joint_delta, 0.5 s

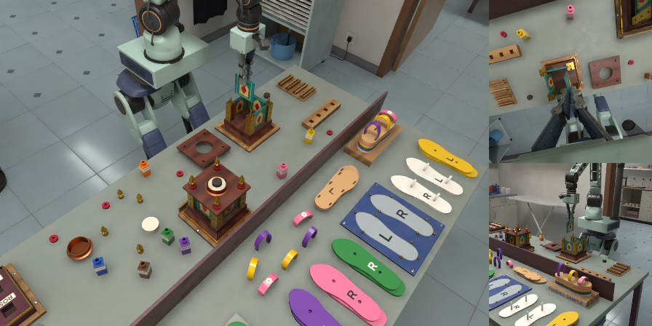R joints -21 3 -14 122 1 55 4, 389 48 1032, 0 0 -100, 4 -100 0, 3. Torso joints 354. Base. Camera 1030 -713 1746, -41 52 -75, 73 68 6

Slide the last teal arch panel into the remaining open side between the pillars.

R508510494513503479509497 B500500500
